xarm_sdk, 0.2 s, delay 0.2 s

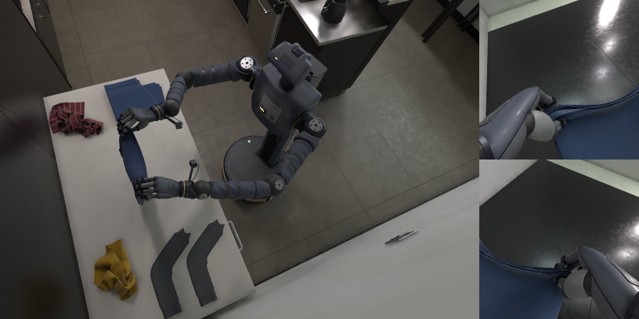R 752 -198 1267, 94 5 -33, 33 -10 94, 0, tips 16 49 121, 24 60 126, 5 57 125, -13 52 122, -27 54 109. L 820 13 1266, 73 -60 -32, -33 10 -94, 0, tips 17 -44 122, 22 -59 126, 4 -58 125, -13 -52 122, -27 -54 109. Base. Camera 852 426 2252, -35 -25 -90, -75 65 11
right.set_servo_cartesian([751.8, -197.8, 1267.4, 109.3, -6.4, 91.0])
right.set_gripper_position(0)
right.move_thumb(16.5, 49.3, 120.6)
right.move_index(24.5, 59.9, 126.1)
right.move_middle(4.8, 56.6, 125.5)
right.move_ring(-12.8, 51.8, 122.0)
right.move_little(-27.3, 53.9, 109.0)
left.set_servo_cartesian([820.2, 13.1, 1266.5, -109.0, -7.0, -126.9])
left.set_gripper_position(0)
left.move_thumb(16.9, -44.4, 121.7)
left.move_index(21.7, -58.8, 125.9)
left.move_middle(3.8, -57.8, 124.9)
left.move_ring(-13.0, -52.1, 122.0)
left.move_little(-27.0, -53.9, 109.3)
base.move(0.0, 0.0, 0.0)

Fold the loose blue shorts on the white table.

right.set_servo_cartesian([765.8, -202.2, 1271.2, 106.8, -5.9, 91.3])
right.move_thumb(20.5, 79.1, 101.4)
right.move_index(19.9, 35.1, 114.6)
right.move_middle(4.4, 45.0, 119.6)
right.move_little(-27.1, 54.5, 109.0)
left.set_servo_cartesian([835.3, 9.7, 1271.2, -107.0, -6.4, -127.1])
left.move_thumb(20.8, -78.0, 100.6)
left.move_index(19.4, -32.9, 113.3)
left.move_middle(4.8, -47.4, 119.3)
left.move_ring(-13.0, -51.4, 122.0)
left.move_little(-27.1, -53.8, 109.3)
base.move(0.1, 0.0, 0.0)
